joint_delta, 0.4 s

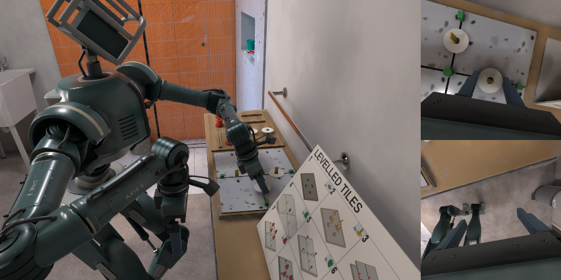R joints 65 75 -59 134 90 -99 48, 319 -286 129, -1 0 -100, 16 -99 0, 110. L joints 73 15 -83 91 51 -91 86, 517 19 49, 38 8 -92, 20 -98 0, 53. Torso joints 366. Base. Camera 494 -786 635, -16 87 -46, 99 15 -5

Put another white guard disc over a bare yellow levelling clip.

L490499494494490510500491 B500500500
